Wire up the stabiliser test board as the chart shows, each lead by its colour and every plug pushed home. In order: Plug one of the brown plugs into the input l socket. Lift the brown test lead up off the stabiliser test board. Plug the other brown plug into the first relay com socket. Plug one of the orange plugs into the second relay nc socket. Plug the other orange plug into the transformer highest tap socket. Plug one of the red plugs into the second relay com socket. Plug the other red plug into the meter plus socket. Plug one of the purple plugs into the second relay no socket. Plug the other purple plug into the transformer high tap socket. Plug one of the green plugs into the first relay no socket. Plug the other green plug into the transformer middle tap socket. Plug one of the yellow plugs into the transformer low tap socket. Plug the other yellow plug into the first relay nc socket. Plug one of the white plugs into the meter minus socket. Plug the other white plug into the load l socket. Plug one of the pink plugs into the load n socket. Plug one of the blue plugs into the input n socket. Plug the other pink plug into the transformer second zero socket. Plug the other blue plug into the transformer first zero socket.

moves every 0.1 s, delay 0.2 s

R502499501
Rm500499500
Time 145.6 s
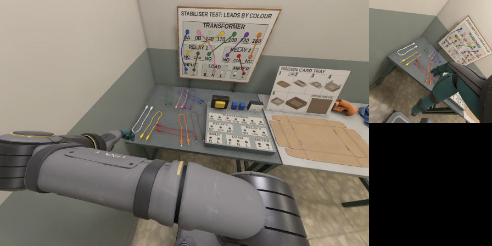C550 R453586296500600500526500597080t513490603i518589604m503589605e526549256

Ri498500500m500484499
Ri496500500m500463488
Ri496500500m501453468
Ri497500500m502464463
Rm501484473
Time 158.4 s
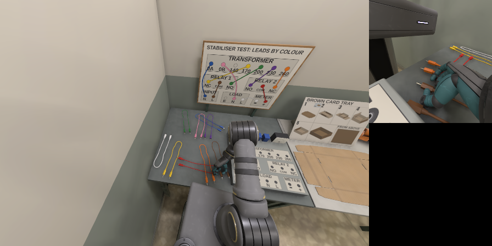C550 R554690311507581442401500488013t514521590i514557591m505536562e551587313

R500503500t501501500
R501503500t500501500
R501499500
hold
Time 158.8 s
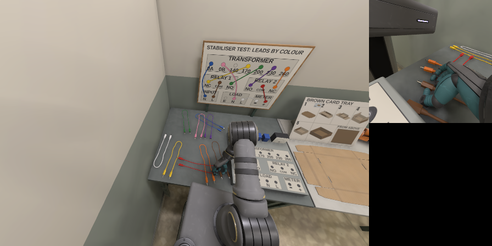C550 R554691311507581442401500488013t515521590i515557591m505536562e551587313

Rt499500501
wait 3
Rt500504500i500497501
Rt500505500i500496501
Ri500495500
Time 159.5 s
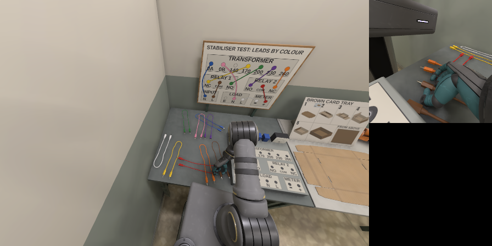C550 R554691311507581442401500488012t514522591i514558591m505536562e551587313

Ri500494500
Ri501494500
Ri501495500
Rt500498499i500499499
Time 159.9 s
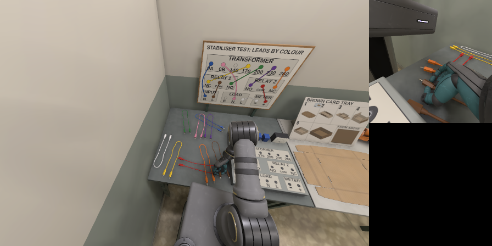C550 R554691311507581442401500488006t514526591i515552592m505536562e551587313

Rt501503498i501495497m500500499
Rt501508495i501491494m500500497
Rt501507497i501493497
Ri501496499m500500497
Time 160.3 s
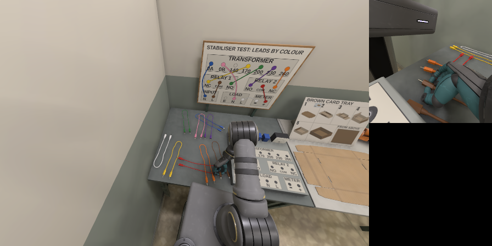C550 R554691311507581442401500488005t514525590i515549591m505536562e551587313

Rt501505499m500500497
R501496500
R501484499m500500497
R502473499497502499500t500506498i501494497
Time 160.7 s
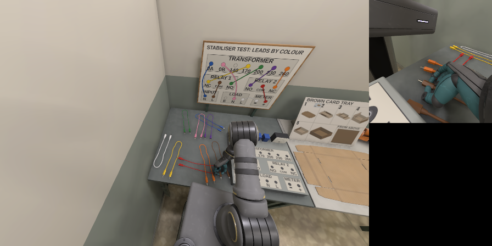C550 R554691311507581442401500488002t515527590i516548591m505537558e551587313

R503467500491506493500m500500497
R505469501484511486500t500507497i501492496
R505472501479514481500t501509496i501491496m500501498
R505474501477515479500t501510495i501491495
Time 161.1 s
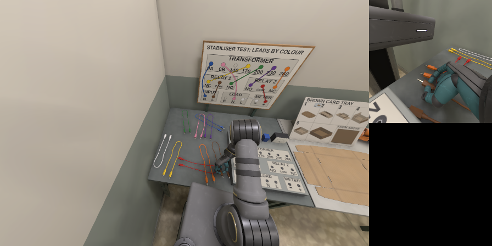C550 R555683311508578439400502491002t515527590i516548592m505537555e551582311

R505477501477515478500t502511494i502490494m500501499e484503501
R505479500478514477500t502512494i503489493
R505480500479514476500
R505481500480513475500t501512494
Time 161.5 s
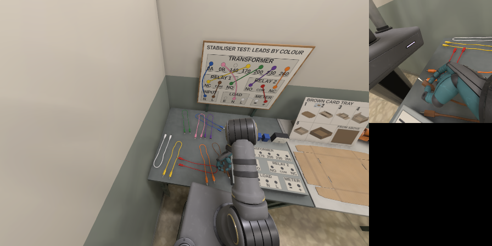C550 R557672310512557418404527505002t515528590i515547592m505538553e546581310

R505482500481513475500t501511495i502490494
R505483499482513474500t500507497i501493496
R506483499483513473500t500505498i501495497e486504500
R507483499484512472500e485505500
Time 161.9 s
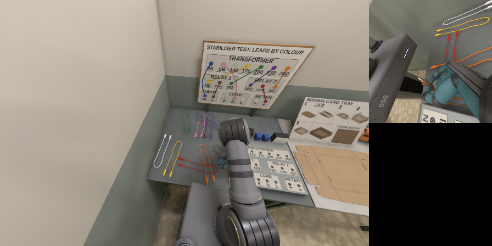C550 R558664310510530405419557510002t515528590i516547592m505538553e541582311

R507483499484512471500e485505500
R507484498485512471500e487504500
R508484498487512471500e487504499
R508484498488511471500
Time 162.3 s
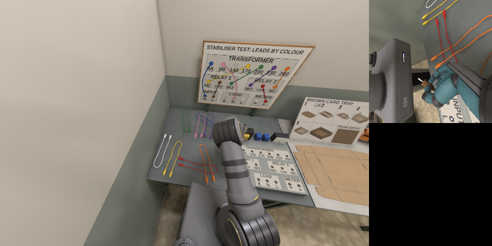C550 R560657309501508400445583506002t515528591i515547592m505538553e536583310

R509485497489511471500
R510485497489511471500
R513485496490511469500
R514485496491511468500e486507499
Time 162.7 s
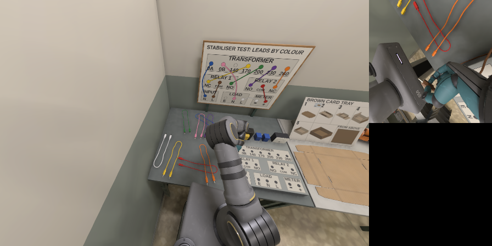C550 R562651309486495401480598498002t515528591i516547592m505538553e532584310

R515487496492511468500
R516489495493510468500
R518492494494510468500
R519496494495509468500
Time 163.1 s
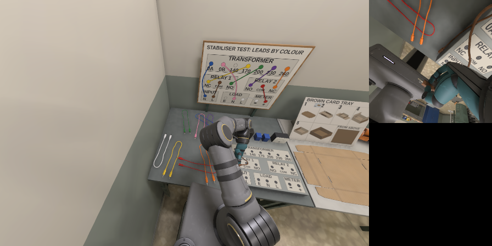C550 R566646307469493405518597486002t515528591i516547592m505538553e527586309

R519499494496509468500
R518502494497509468500e489518502
R518505494498509468500e487521501
R518508494499509467500t501506497i501493497e487524501
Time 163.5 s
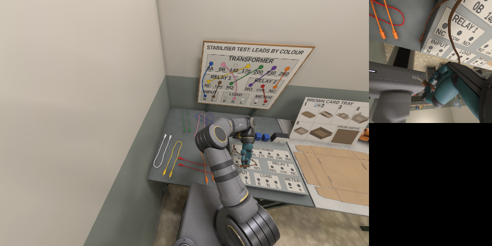C550 R572645306456502410553581476002t515528591i516547592m505538553e524590309

R516510494500508466500
R514513495502508467500
R512515495503508467500
R511517496504508468500t501507497
